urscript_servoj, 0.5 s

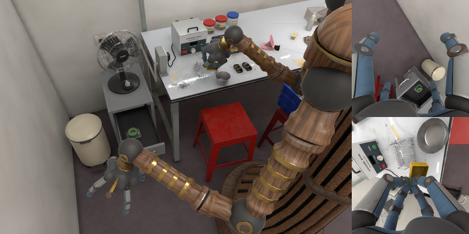R joints -61 -10 54 133 -12 -101 -78, 566 -297 386, 47 -26 -84, 18 96 -20, 9, tips 0 -15 177, 12 0 178, 0 13 177, -10 0 179. L joints 84 27 -81 103 19 -88 -125, 640 472 272, 31 13 -94, 56 77 29, 195, tips 0 110 179, 110 0 179, 0 -110 179, -110 0 179. Torso joints 395. Camera 193 795 1259, 31 -58 -76, -89 -45 -2
servoj([-1.0697, -0.1727, 0.9376, 2.3194, -0.2098, -1.7569, -1.3540]) # right
rq_move(244) # right
set_thumb([0.000, -0.015, 0.177]) # right
set_index([0.012, 0.000, 0.178]) # right
set_middle([0.000, 0.013, 0.177]) # right
set_ring([-0.010, 0.000, 0.179]) # right
servoj([1.4667, 0.4695, -1.4111, 1.8054, 0.3332, -1.5398, -2.1740]) # left
rq_move(0) # left
set_thumb([0.000, 0.110, 0.179]) # left
set_index([0.110, 0.000, 0.179]) # left
set_middle([0.000, -0.110, 0.179]) # left
set_ring([-0.110, 0.000, 0.179]) # left
set_torso([0.395])

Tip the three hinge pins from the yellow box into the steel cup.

servoj([-1.0034, -0.3757, 0.9179, 2.3900, -0.1721, -1.6728, -1.2756]) # right
rq_move(255) # right
set_thumb([0.001, -0.014, 0.176]) # right
set_index([-0.003, 0.002, 0.169]) # right
set_middle([0.004, 0.007, 0.174]) # right
set_ring([-0.002, 0.001, 0.174]) # right
servoj([1.4647, 0.4703, -1.4103, 1.8038, 0.3332, -1.5393, -2.1732]) # left
